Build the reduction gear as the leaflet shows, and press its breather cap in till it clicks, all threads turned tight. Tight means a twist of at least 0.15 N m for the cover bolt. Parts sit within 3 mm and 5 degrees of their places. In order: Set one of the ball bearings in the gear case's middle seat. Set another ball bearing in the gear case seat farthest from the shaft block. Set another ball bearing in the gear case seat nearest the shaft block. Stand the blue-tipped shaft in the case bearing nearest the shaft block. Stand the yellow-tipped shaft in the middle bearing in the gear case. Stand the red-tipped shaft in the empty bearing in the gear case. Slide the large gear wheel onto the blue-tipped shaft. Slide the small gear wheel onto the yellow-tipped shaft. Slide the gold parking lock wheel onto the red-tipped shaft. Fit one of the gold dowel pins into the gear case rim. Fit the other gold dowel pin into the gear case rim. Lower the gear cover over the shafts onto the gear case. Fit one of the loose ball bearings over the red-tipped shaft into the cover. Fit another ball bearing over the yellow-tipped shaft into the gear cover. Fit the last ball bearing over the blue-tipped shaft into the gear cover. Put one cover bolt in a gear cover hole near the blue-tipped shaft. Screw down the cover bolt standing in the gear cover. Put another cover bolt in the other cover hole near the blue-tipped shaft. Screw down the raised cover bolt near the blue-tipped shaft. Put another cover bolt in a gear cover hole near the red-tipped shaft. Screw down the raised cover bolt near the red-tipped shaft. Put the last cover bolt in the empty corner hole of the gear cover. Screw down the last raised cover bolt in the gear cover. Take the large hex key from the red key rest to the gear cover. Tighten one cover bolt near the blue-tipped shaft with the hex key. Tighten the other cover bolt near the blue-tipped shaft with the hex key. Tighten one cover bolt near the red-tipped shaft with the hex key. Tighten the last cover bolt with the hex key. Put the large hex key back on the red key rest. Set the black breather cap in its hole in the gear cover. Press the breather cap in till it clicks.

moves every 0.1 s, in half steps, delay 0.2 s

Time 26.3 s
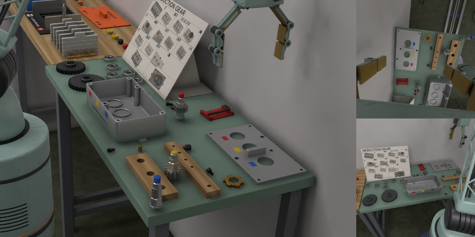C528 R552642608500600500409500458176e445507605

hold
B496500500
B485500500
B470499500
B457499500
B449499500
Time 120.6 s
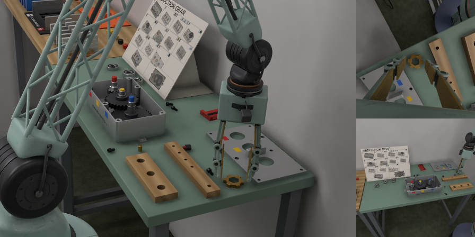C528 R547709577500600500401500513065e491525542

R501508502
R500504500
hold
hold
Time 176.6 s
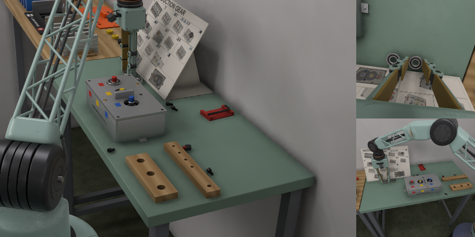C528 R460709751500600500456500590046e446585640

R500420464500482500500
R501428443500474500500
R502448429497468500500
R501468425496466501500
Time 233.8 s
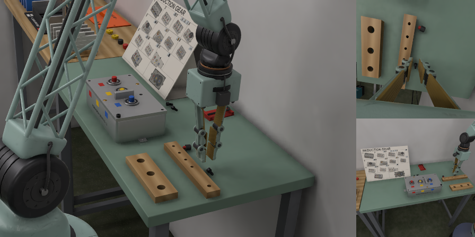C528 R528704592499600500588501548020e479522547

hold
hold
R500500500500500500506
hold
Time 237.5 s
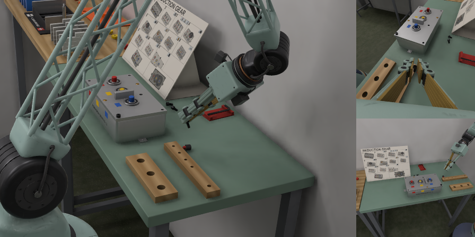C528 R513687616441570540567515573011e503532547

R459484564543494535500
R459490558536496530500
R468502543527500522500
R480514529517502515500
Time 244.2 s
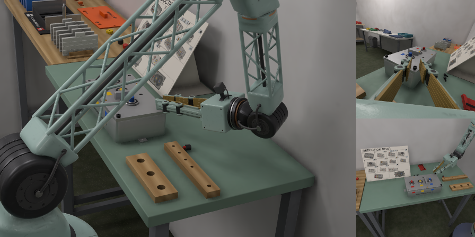C528 R498690638419519556557500582027e532563568

R499468498500496477500
R497472500500492459500
R498480501499490447500
R497484502498486443500
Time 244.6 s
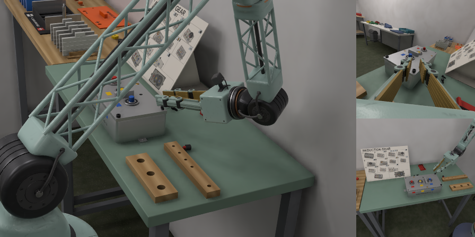C528 R498685638421528555555493583027e526556566

R497488502495482440500
R498494501494478438500
R496498501493476439500
R497502502492474442500
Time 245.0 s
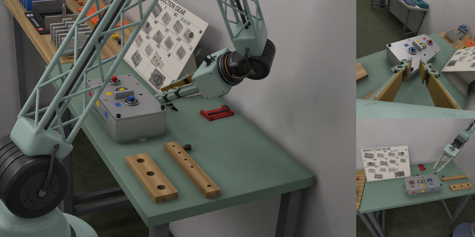C528 R498682638437564543533472590027e497533558

R494500502489472445500
R495502504486470444500
R494502505483468447500
R494504505480466449500
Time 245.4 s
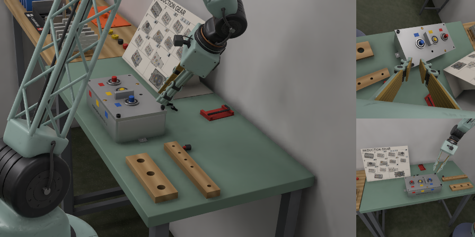C528 R497683638457585529505470595027e480525555

R494506505480466452500
R494508502480470459500
R496508501482476468500
R497508502487482477500
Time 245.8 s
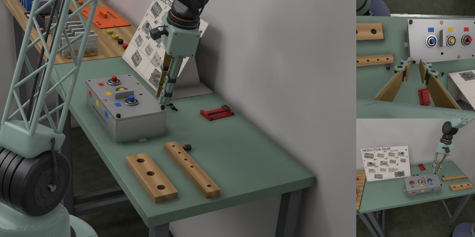C528 R496683640488599508469489594027e461520558

R497508502490488485500
R498510501
R500510500
hold
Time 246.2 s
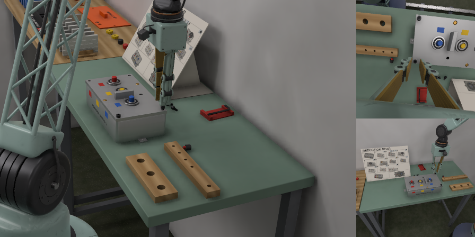C528 R495685640500600500460500591027e457521561

hold
hold
R502508499500500500491
R502516499
R502518499
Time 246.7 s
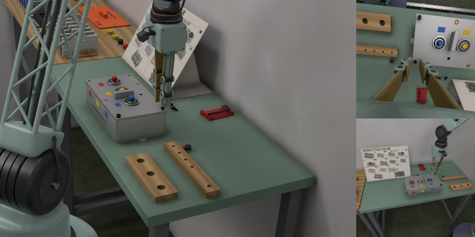C528 R495686640500600500460500592027e457521562

R500516500
R497510505
R492504509
R484498502
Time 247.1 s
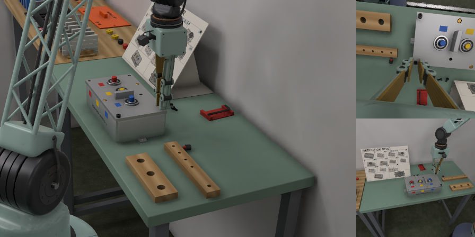C528 R495690640500600500460500592018e458522565

R479498496
R486498486
R502500480
R517500489
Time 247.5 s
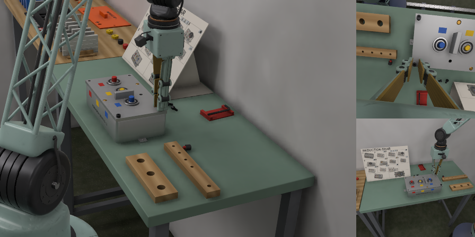C528 R493690640501600500460501592019e457522564

R525500503
R529500508
R527500509
R514500514
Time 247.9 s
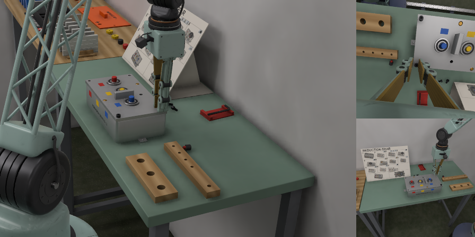C528 R495690639500600501459499591019e458522563

R497500518
R483500511
R475500497
R469500494
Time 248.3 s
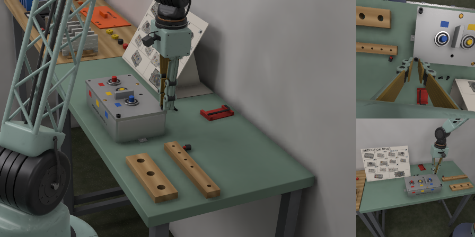C528 R498690642500600500460500591019e459523566

R473500491
R486500486
R502498480
R517500489
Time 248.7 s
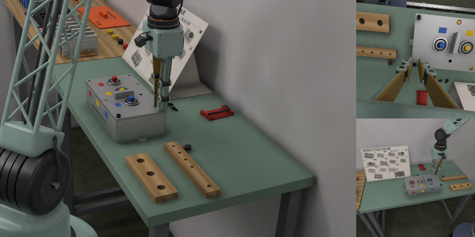C528 R493690640501600500460501592019e457522564

R525500503
R531500506
R527500509
R513502513
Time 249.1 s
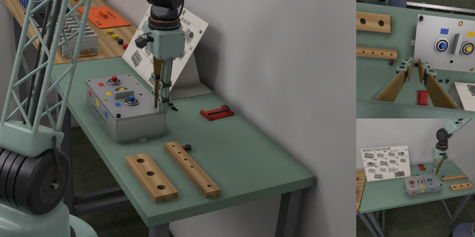C528 R496690639500600501459499591019e459522564

R497502518
R483504514
R476502499
R470502491
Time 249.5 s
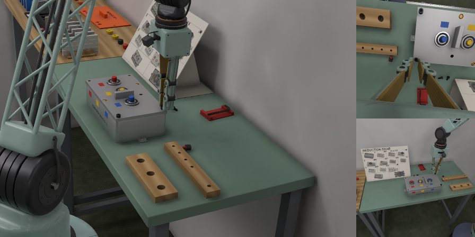C528 R498690641499600500460500592018e460523566

R473504491
R486502486
R501502482
R517500489
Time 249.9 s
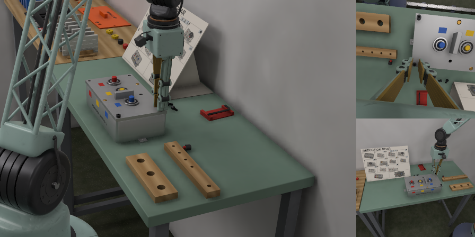C528 R493690639501600500460501592018e457522564

R525500503
R531500506
R527500509
R513500513
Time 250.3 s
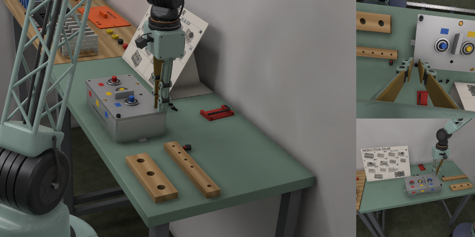C528 R496690639500600501459499591019e459522564

R497500518
R484500512
R476502499
R469500494
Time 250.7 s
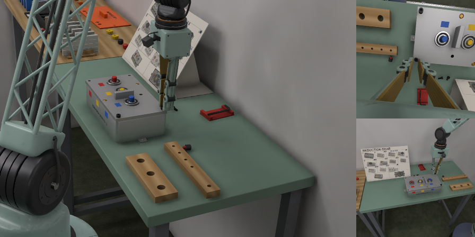C528 R498690642500600500460500591019e459523566

R472500494
R480500498
hold
hold
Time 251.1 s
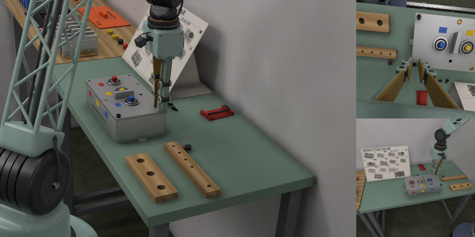C528 R493690639501600500460501592019e457522564

hold
R503500495
R510500484
R518500488
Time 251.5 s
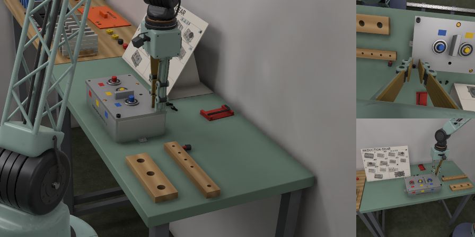C528 R492690639501600499460501592019e457522564

R524500501
R529500508
R527500509
R514500514
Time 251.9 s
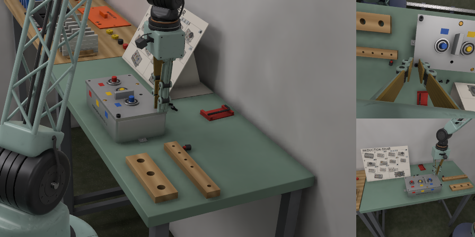C528 R495690639500600501459499591019e458522563

R498500520
R483500511
R475502497
R468502492
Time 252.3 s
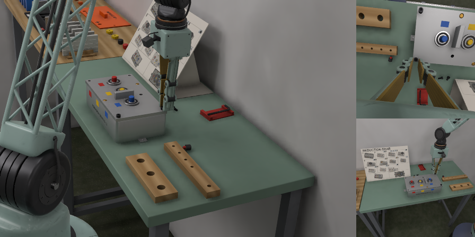C528 R498690642500600500460500591019e460523566

R473500491
R486500486
R502498480
R517500489
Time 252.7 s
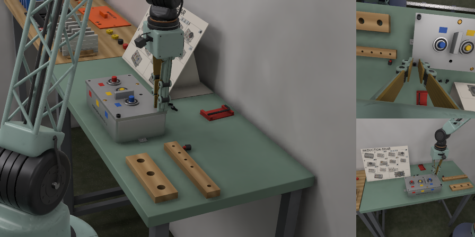C528 R493691640501600500460501592019e457522565

R522500503
R531500506
R529500508
R514500514
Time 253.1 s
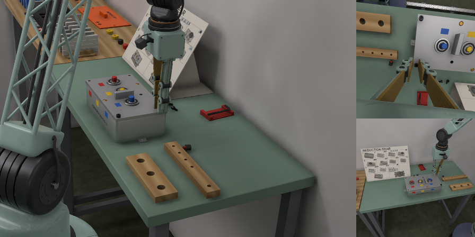C528 R496690639500600501459499591019e459522564

R497498518
R483498511
R476500499
R471502492
